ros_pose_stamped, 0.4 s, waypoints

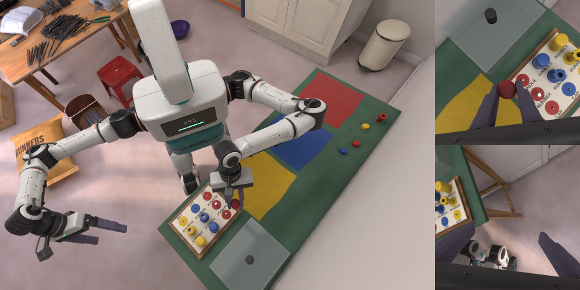R 410 -396 910, 19 35 -92, -6 -93 -37, 128. L 458 57 894, 33 -6 -94, -20 -98 0, 33. Base. Camera 624 16 1702, -45 6 -89, 32 94 -10
right_pose: {position: {x: 0.4097, y: -0.3962, z: 0.9100}, orientation: {x: -0.978, y: 0.050, z: -0.090, w: 0.183}}
right_gripper: {position: 0.1280}
left_pose: {position: {x: 0.4579, y: 0.0566, z: 0.8943}, orientation: {x: 0.980, y: -0.100, z: 0.171, w: 0.015}}
left_gripper: {position: 0.0325}
base: {forward: 0.0000, left: 0.0000, turn_left: 0.000}

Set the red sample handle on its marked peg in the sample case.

right_pose: {position: {x: 0.4098, y: -0.3961, z: 0.9099}, orientation: {x: -0.978, y: 0.049, z: -0.090, w: 0.184}}
left_pose: {position: {x: 0.4626, y: 0.0162, z: 0.8644}, orientation: {x: 0.977, y: -0.127, z: 0.172, w: 0.021}}
left_gripper: {position: 0.0264}
base: {forward: -0.0001, left: 0.0000, turn_left: 0.000}
